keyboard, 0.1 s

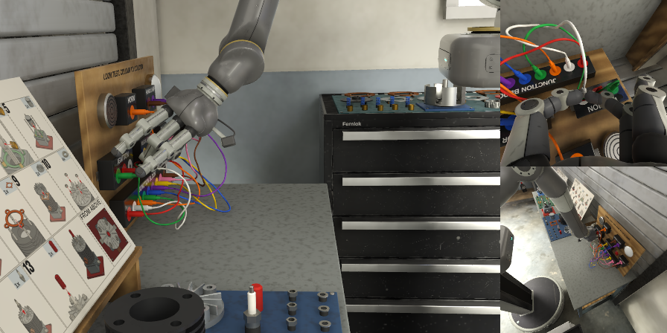R -207 259 1068, -68 71 -20, -11 -36 -93, 2, tips 0 -14 159, 30 102 174, 0 12 162, -30 95 176. Base. Camera 411, -1 24 97, 100 3 0

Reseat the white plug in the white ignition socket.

> d3 x2
